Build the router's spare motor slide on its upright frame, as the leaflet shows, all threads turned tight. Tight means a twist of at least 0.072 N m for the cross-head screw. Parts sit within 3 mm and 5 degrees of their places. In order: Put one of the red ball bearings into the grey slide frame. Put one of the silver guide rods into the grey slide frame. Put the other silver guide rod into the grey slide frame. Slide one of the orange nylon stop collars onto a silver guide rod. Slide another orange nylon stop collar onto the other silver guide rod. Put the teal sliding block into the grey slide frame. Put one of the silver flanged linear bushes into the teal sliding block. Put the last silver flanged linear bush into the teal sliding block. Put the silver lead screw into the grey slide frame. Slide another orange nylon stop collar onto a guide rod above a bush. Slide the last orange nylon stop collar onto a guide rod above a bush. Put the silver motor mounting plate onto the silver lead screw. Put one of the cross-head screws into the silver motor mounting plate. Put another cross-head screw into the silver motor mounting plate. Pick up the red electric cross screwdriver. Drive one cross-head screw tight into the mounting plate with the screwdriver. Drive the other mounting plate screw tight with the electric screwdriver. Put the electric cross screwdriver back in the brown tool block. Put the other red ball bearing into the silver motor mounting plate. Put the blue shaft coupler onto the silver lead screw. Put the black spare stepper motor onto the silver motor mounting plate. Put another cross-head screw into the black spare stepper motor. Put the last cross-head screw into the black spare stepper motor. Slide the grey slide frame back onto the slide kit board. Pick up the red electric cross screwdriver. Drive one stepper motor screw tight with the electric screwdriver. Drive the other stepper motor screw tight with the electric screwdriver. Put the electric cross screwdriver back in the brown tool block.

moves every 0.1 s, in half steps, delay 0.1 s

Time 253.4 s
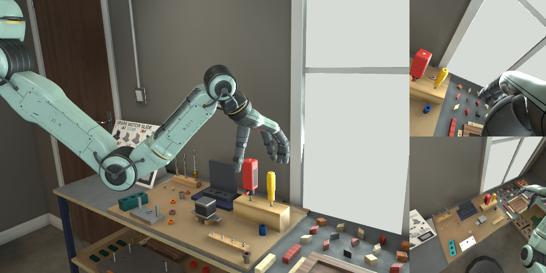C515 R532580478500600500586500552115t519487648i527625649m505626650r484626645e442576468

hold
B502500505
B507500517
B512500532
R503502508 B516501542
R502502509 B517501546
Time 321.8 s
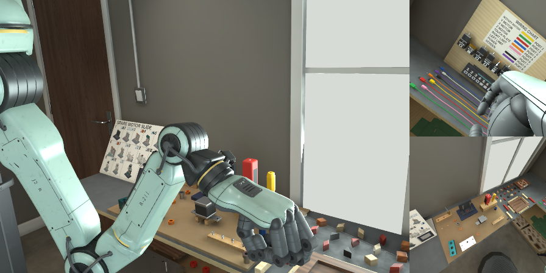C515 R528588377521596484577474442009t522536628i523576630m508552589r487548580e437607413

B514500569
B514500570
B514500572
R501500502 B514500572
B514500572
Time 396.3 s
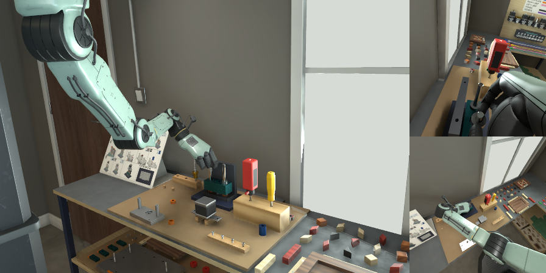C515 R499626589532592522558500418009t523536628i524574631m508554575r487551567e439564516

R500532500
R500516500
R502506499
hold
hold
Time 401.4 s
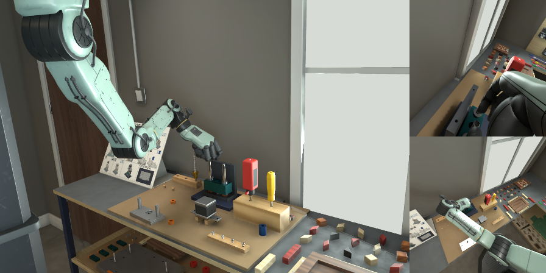C515 R499614590517596522580500439015t523532629i523581630m508552589r487549580e439570510

hold
R500500500
R498492507498494501500t499502500i500497500
R493476518494480505500t500502499i500498499m500500499r500500499
R487468530489470506500t500501500i500499500m500500501r500499500
R482476539488468507500i500499500m500500501r500499500
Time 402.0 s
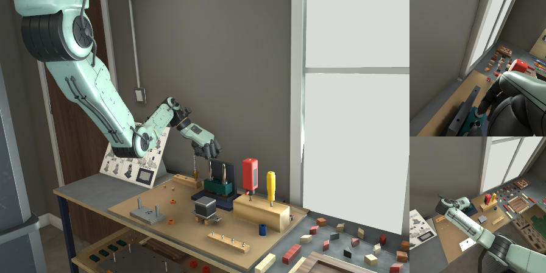C515 R498612591514597521584500445013t522533628i523579630m508552589r487549580e439569510

R476488548488468507500t500502499i500497499m500500499r500500499
R474496558486468505500t500499500i500500501m500500499r500501500
R470502563486466505500t500500501i500500501
R468504564488466504500t500500501m500500501r500500501
R469506561488468504500
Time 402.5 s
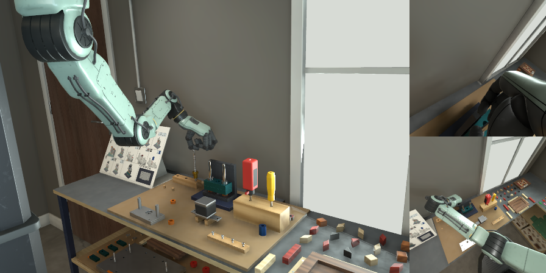C515 R491609605503599511597500474012t522534628i523578631m508552589r487549579e438561519

R469504559488470501500
R473502551491476502500
R481502535496482501500
R490502520497490500500
R496502505500496500500
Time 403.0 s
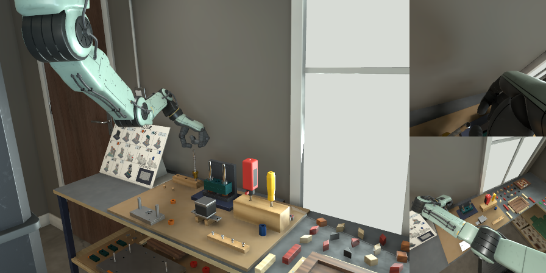C515 R483610619500600500600500499011t522535629i523578631m508552590r487548580e437549530

hold
hold
R501498502
hold
hold
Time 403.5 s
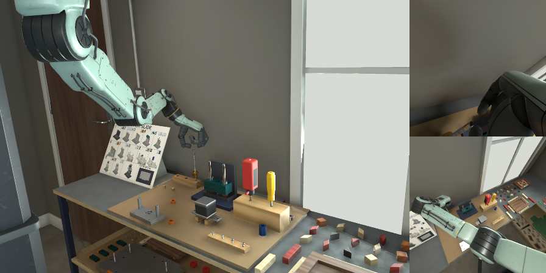C515 R482611620500600500600500501011t522535629i523578631m508552590r487548580e436549530

R500512500
R500524503
R500526503
R498522501
R500518500
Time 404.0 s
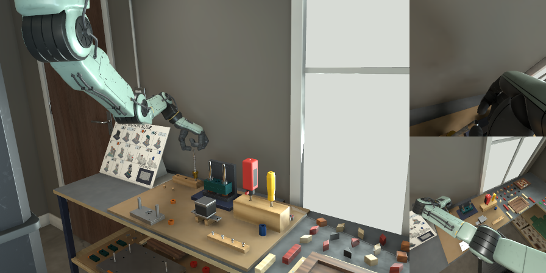C515 R482615620500600500600500501011t522535629i523578631m508552590r487548580e437547532

R500514500
R502508499
R500502500
hold
hold
Rt500503500i501496500
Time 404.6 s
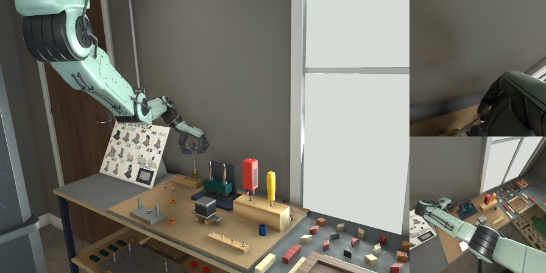C515 R482618620500600500600500501011t522535629i523578631m508552590r487548580e437546532

Rt500505500i501494500
hold
Ri500494500
Ri500494500
Rt500501500i501494500
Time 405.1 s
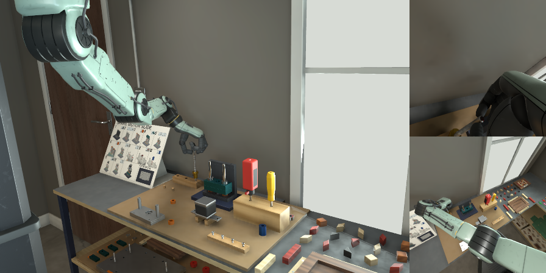C515 R482618620500600500600500501002t523540629i524569631m508552590r487548580e437546532

Rt500503500i501494500
Rt499501500i500497500
Rt500503498i500497497m500500499r500500499
Rt501506496i501494495m500500496r500500496
Rt502509496i502492495
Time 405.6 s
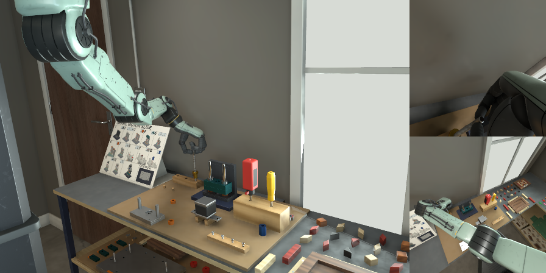C515 R482618620500600500600500501000t522541628i525565630m508552588r487548578e437546532

Rt501508496m500500496r500500496
Rt501509496i502492496m500500496r500500497
Rm500500496r500500497
Rm500500496r500500497
Rm500500496r500501497
